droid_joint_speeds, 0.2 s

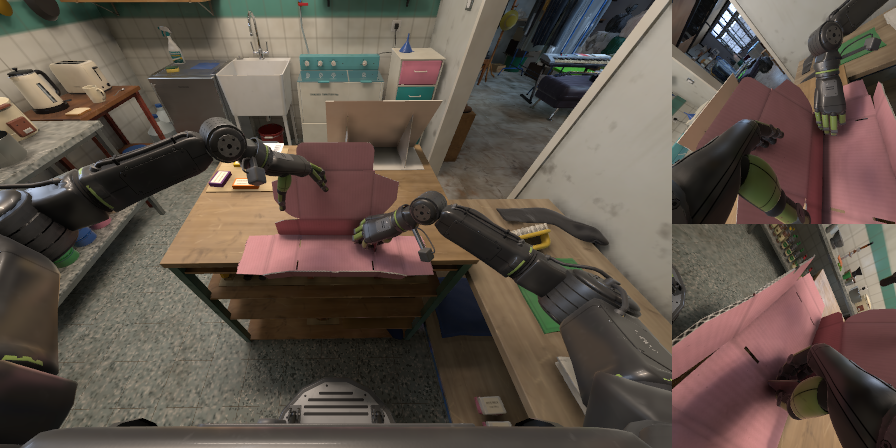R joints 52 39 -61 94 75 -60 -57, 507 -117 17, 34 -6 -94, -5 100 -8, 14, tips 14 43 122, 23 54 119, 4 90 125, -13 91 122, -27 83 109. L joints 86 43 -82 96 93 -51 -9, 529 82 188, 7 -11 -99, -50 85 -14, 96, tips 15 12 122, 22 -106 124, 3 -106 125, -13 -107 122, -26 -103 103. Torso joints 445. Base. Head 0 48. Camera 96 0 563, 67 0 -74, 0 -100 0

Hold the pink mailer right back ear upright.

[-0.01, 0.00, 0.00, 0.00, -0.01, 0.01, 0.00, 1.00, 0.000, 0.000, 0.000, 0.000, 0.000, 0.000, 0.000, 0.000, 0.000, 0.000, 0.000, 0.000, 0.000, 0.000, 0.000, -0.04, 0.48, -0.11, 0.58, -0.06, 0.15, 0.12, 0.00, 0.000, 0.000, 0.000, -0.008, 0.005, 0.001, 0.005, 0.000, 0.001, 0.000, 0.000, 0.000, -0.006, -0.003, -0.004, 0.006, 0.000, 0.000, 0.00, 0.00, 0.00]
